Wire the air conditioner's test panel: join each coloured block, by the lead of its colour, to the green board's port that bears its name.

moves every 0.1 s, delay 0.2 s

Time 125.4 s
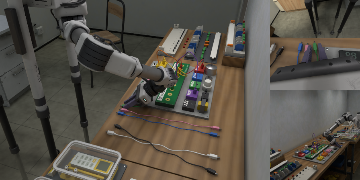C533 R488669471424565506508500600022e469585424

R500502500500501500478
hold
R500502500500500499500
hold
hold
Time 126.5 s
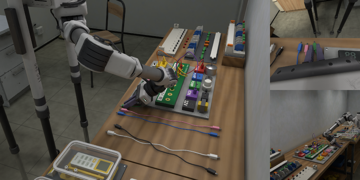C533 R488669472424565506508500600011e469585424

R501450501499507493500e473461497
R505448503499509490500e470460499
R511449507499510489500e471461502
R517452511498512487500e475474502
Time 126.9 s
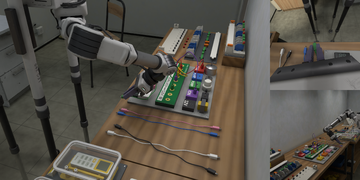C533 R488653472429570509513501599011e462572423

R523456515497513486500e480486500
R528460518496513486500e490495499
R532463521495513486500e500497501
R536467524494513486500e509498503
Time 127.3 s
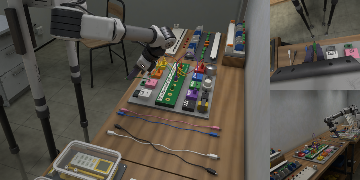C533 R495633476446583517530500595011e451560424

R538470525493513486500e516499504
R540476526492514485500e523503505
R542482526491514485500e529504507
R543490525490514485500e534503511
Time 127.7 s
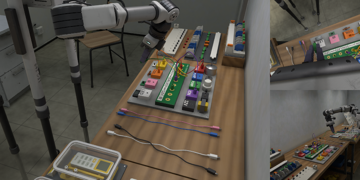C533 R510618486468593516547501588011e454559425

R545496525490515485500e537503514
R546499523489515485500e539497520
R547500520487515486500e542498524
R548500517486515487500e542496529
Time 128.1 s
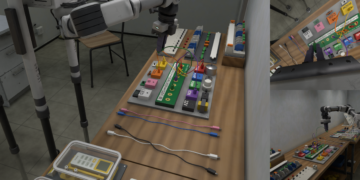C533 R528612496492599507566500576011e468560430

R549501514486515488500e543500532
R550501510485515489500e540496536
R549501507484515489500e537490541
R547501504482516490500
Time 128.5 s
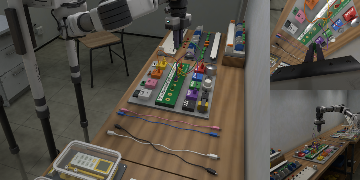C533 R546612503508599490579500561011e487559441

R542503502481516490500
R532515500480516491500
R521529499481515493500
R510543499485512496500
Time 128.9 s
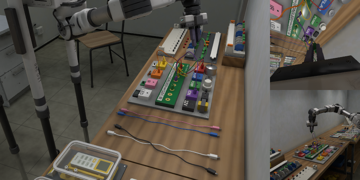C533 R567612506516592464591500541011e502555460

R503552499490508497500e518521522
R500555498494505498500e514523515
R499552499496502499500
R499541499
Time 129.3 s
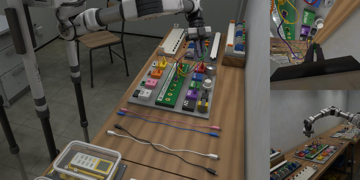C533 R574629507513578439598499520011e512562474

R499528500500500500500
R499513500
R500504500
hold
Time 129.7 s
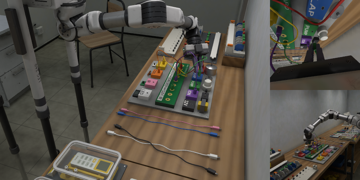C533 R574646507513576436598499519011e516571477

hold
hold
R499508500
R499517501
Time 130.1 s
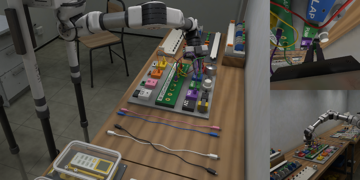C533 R574648507513576436598499518011e516571477

R500518501
R500514501
R499509500
R499506500
